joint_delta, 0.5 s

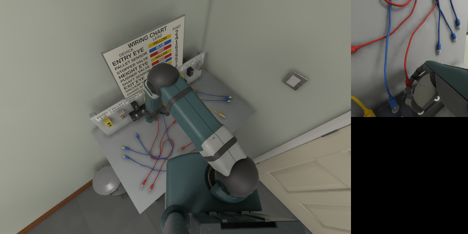R joints -38 66 99 -9 -115, 516 310 50, 78 -8 -62, -49 53 -69, 4, tips 18 33 107, 18 59 108, 7 45 62. Torso joints 859. Camera 4 172 941, 47 -1 -88, -2 -100 0

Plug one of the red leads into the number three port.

R500515451545468496t500504498i500496498m500500500
